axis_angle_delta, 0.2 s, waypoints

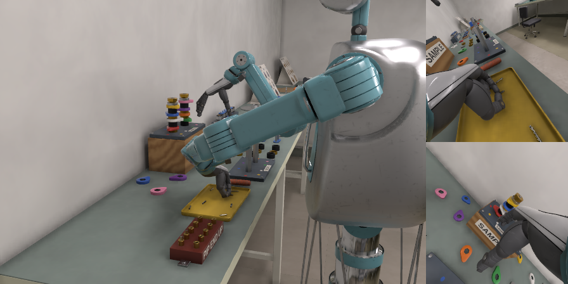R 541 -360 220, 0 0 -100, 99 17 0, 96, tips 15 -12 123, 21 106 124, 4 106 125. L 409 -112 -1, -33 -4 -94, -11 99 0, 0, tips 18 -37 106, 19 -53 107, 6 -44 67. Base. Camera 30 1142 517, 32 -92 -25, -94 -33 0

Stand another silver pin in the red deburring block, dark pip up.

right position: 0.0 0.0 0.0
left position: 0.0 0.1 0.9; rotation: 0.87 0.24 0.44 0.1; thumb: 0.0 -0.2 0.0; index: 0.1 0.2 -0.1; middle: 0.0 0.0 -0.1
base: 0.0 0.0 0.0
